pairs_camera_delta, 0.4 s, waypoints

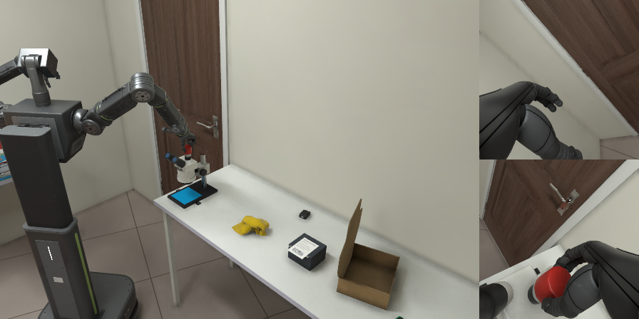R -267 -55 1949, -2 88 47, 40 -43 81, 36, tips 12 14 104, 21 63 105, 5 63 105, -8 34 53, -17 33 48. L -1016 -427 2091, 11 68 73, -28 72 -63, 64, tips 12 -1 105, 20 -78 105, 5 -78 106, -8 -33 55, -18 -33 49. Base. Camera 1156, 0 -88 -47

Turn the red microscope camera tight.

R: position x=+0 y=+0 z=+0 rotation rx=-0.6 ry=+48.8 rz=+26.0 grip=-15 thumb thumb_x=+3 thumb_y=+25 thumb_z=-7 index index_x=-2 index_y=-14 index_z=-3 middle middle_x=+0 middle_y=-13 middle_z=-4 ring ring_x=+0 ring_y=+0 ring_z=-3 little little_x=+0 little_y=+0 little_z=-2 | L: position x=-1 y=+0 z=+1 grip=+1 thumb thumb_x=+0 thumb_y=+0 thumb_z=+0 index index_x=+0 index_y=+0 index_z=+0 middle middle_x=+0 middle_y=+0 middle_z=+0 little little_x=+0 little_y=+0 little_z=+0
